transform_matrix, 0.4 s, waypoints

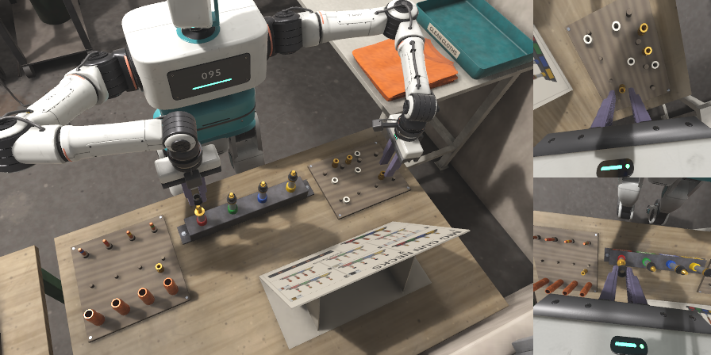R 369 -121 166, 0 0 -100, 0 100 0, 19. L 408 433 62, 0 0 -100, -98 20 0, 32. Base. Camera 831 -149 991, -47 22 -85, 37 93 3
right matrix: -1.000 0.001 0.001 0.369 0.001 1.000 -0.002 -0.121 -0.001 -0.002 -1.000 0.166; gripper: 0.019
left matrix: -0.200 -0.980 -0.001 0.408 -0.980 0.200 -0.001 0.433 0.001 0.000 -1.000 0.062; gripper: 0.032
base: 0.000 0.000 0.000

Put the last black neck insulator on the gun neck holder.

right matrix: -1.000 0.001 0.001 0.368 0.001 1.000 -0.001 -0.123 -0.001 -0.001 -1.000 0.143; gripper: 0.000
left matrix: -0.201 -0.980 -0.001 0.408 -0.980 0.201 -0.001 0.433 0.001 0.000 -1.000 0.062
